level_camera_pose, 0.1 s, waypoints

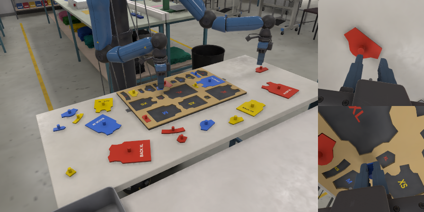R -15 568 1099, -1 100 -1, 12 -1 -99, 11. L 567 568 1349, 0 100 0, -49 0 -87, 30. Base. Camera 630, -2 53 85, 100 4 0
R496642525499600499512499401011 L642642587500600500451500413030 B500500500

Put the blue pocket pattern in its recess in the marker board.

R504642536499600500523500403000
